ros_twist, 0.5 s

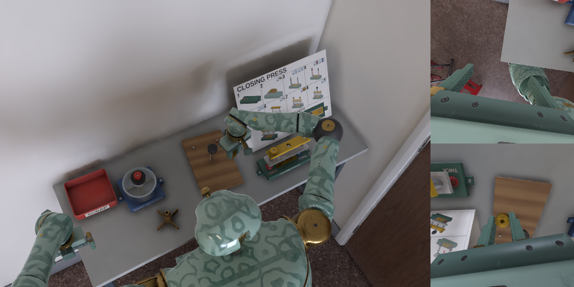R 506 -223 137, 0 1 -100, -27 96 1, 27. L 335 399 231, 0 0 -100, 0 -100 0, 110. Base. Camera -220 235 1559, 47 -25 -85, -42 -91 3

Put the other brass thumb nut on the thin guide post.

right_twist: {linear: {x: -0.011, y: -0.215, z: 0.076}, angular: {x: 0.00, y: -0.01, z: 1.88}}
right_gripper: {position: 0.000}
left_twist: {linear: {x: 0.000, y: 0.000, z: 0.000}, angular: {x: 0.00, y: 0.00, z: 0.00}}
left_gripper: {position: 0.110}
cmd_vel: {linear: {x: 0.000, y: 0.000}, angular: {z: 0.000}}
